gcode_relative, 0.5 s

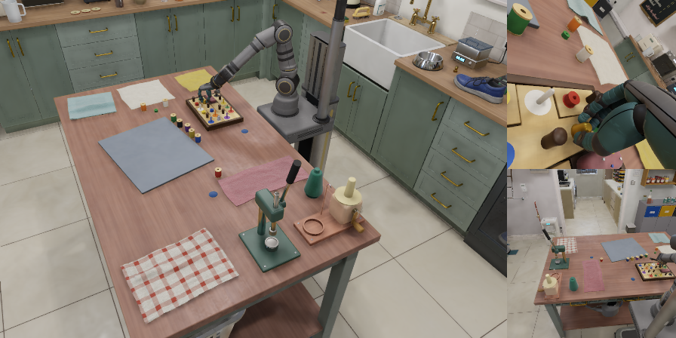R 438 -174 48, 3 -11 -99, 61 -79 10, 11, tips 13 27 104, 21 50 106, 5 51 105. Base. Camera 1108 1440 1084, -39 -65 -65, -87 49 4

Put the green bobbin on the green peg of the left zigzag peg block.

G91 G1 X0.7 Y0.4 Z8.9 A0.0 B0.0 C0.0 S27.9
M100 (thumb) -0.4 -8.8 0.2
M100 (index) 0.2 10.6 -0.3
M100 (middle) 0.0 9.9 0.1
